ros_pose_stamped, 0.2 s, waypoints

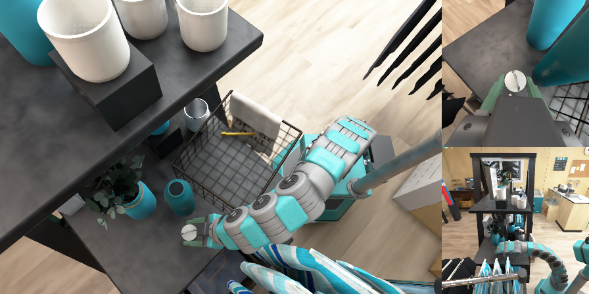R 615 376 63, 60 -6 -80, -9 -100 0, 45. Camera 541 471 916, -1 -39 -92, -100 -1 2
pose: {position: {x: 0.6150, y: 0.3760, z: 0.0628}, orientation: {x: 0.947, y: -0.043, z: 0.317, w: 0.015}}
gripper: {position: 0.0455}

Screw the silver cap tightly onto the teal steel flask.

pose: {position: {x: 0.6162, y: 0.3798, z: 0.1156}, orientation: {x: 0.947, y: -0.006, z: 0.323, w: 0.002}}
gripper: {position: 0.0330}
